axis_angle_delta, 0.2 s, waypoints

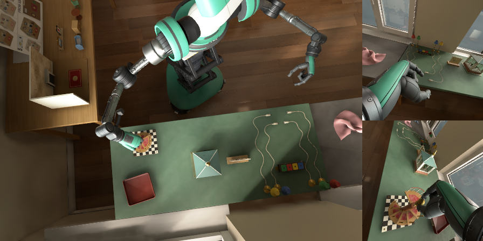R 336 -605 959, 1 -1 -100, 83 56 0, 3, tips 15 34 124, 16 58 125, 7 45 63, -10 43 56, -22 41 51. L 520 275 968, -3 -75 -67, -100 4 0, 28, tips 15 -17 124, 15 -76 125, 6 -43 74, -10 -41 66, -21 -40 59. Base. Camera 538 -464 2022, -15 10 -98, 55 84 0

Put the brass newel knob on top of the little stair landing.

right position: 0.0 0.0 0.0; rotation: 0.37 0.93 -0.01 0.8; gripper: 0.0; thumb: 0.6 3.4 -1.7; index: 0.7 -3.2 -1.7; middle: 0.0 0.0 0.0; ring: 0.0 0.1 0.0; little: 0.0 0.0 0.0
left position: 0.1 -0.1 0.0; rotation: 0.88 -0.29 -0.37 0.7; gripper: 2.8; index: 0.0 0.0 0.0; middle: 0.0 0.0 0.0; ring: 0.0 0.0 0.0; little: 0.0 0.0 0.0
base: 0.0 0.0 0.0
